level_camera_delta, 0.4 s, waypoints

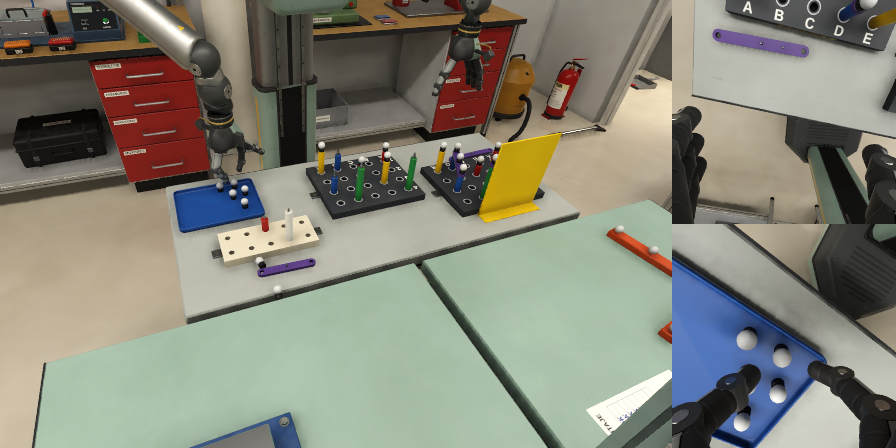R -250 633 936, 4 100 6, 48 -7 87, 38, tips 0 -29 145, 23 102 129, 0 27 147, -23 103 129. L 376 487 1209, 0 100 0, -87 0 -50, 126, tips 0 76 145, 23 -74 147, 0 -74 147, -23 -74 147. Base. Camera 1540, 3 65 76, 100 -4 0

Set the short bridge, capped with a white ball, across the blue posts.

R501512501500501500496t500503500i500500501m500496500r500498501 L501500500500500500500 B499500501
